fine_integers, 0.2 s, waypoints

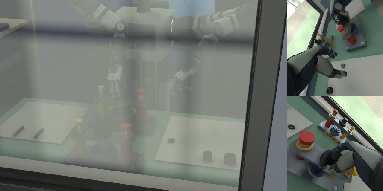R 453 -5 145, -1 17 -98, 99 -12 -3, 53, tips 14 4 105, 20 70 106, 5 70 105, -8 36 47. L 452 247 172, 0 0 -100, -59 81 0, 56, tips 12 -5 105, 20 -73 105, 5 -73 105, -9 -34 55. Base. Camera 1944 450 844, -88 -21 -42, -23 97 -1
45278,-538,14460,-22516,-19811,-1621,5326,1385,417,10518,2025,7006,10574,485,6998,10541,-818,3587,4703,45165,24742,17184,-9680,29854,5,5599,1230,-471,10465,2001,-7310,10528,493,-7350,10547,-852,-3361,5505,0,0,0

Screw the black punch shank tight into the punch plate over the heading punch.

45208,-518,14520,-25852,-15751,-1909,3856,1522,1903,10487,1937,6176,10536,451,6165,10430,-816,3591,4695,45135,24751,17218,-9675,29846,1,5615,1241,-391,10462,1998,-7299,10527,490,-7369,10549,-850,-3347,5491,-5,-8,2
